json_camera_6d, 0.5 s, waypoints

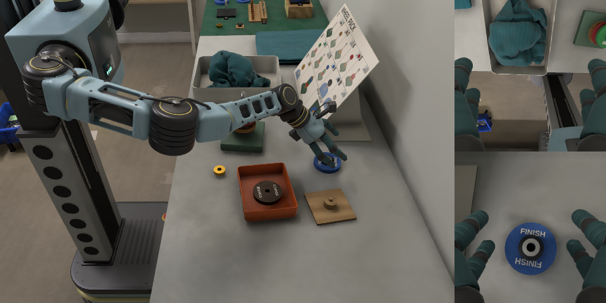R 288 -11 982, 73 52 45, -2 67 -74, 83, tips 18 -50 131, 19 49 131, -19 50 131, -19 -49 131. L 47 -498 1040, 3 75 66, -1 66 -75, 112, tips 19 66 131, 19 -66 131, -19 -66 131, -19 66 131. Base. Camera 716, -3 -75 -66
{"right": {"position": [0.288, -0.011, 0.982], "rotation": [0.686, -0.532, -0.496, -0.022, 0.667, -0.745], "gripper": 0.083, "thumb": [0.018, -0.050, 0.131], "index": [0.019, 0.049, 0.131], "middle": [-0.019, 0.050, 0.131], "ring": [-0.019, -0.049, 0.131]}, "left": {"position": [0.047, -0.498, 1.040], "rotation": [0.999, -0.014, -0.029, -0.013, 0.664, -0.747], "gripper": 0.112, "thumb": [0.019, 0.066, 0.131], "index": [0.019, -0.066, 0.131], "middle": [-0.019, -0.066, 0.131], "ring": [-0.019, 0.066, 0.131]}, "base": [0.000, 0.000, 0.000]}

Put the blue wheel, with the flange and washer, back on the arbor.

{"right": {"position": [0.290, 0.015, 1.004], "rotation": [0.685, -0.536, -0.494, -0.022, 0.662, -0.749], "gripper": 0.083, "thumb": [0.018, -0.049, 0.131], "index": [0.019, 0.050, 0.131], "middle": [-0.019, 0.050, 0.131], "ring": [-0.019, -0.049, 0.131]}, "left": {"position": [0.047, -0.498, 1.040], "rotation": [0.999, -0.014, -0.029, -0.013, 0.664, -0.747], "gripper": 0.112, "thumb": [0.019, 0.066, 0.131], "index": [0.019, -0.066, 0.131], "middle": [-0.019, -0.066, 0.131], "ring": [-0.019, 0.066, 0.131]}, "base": [0.000, 0.000, 0.000]}
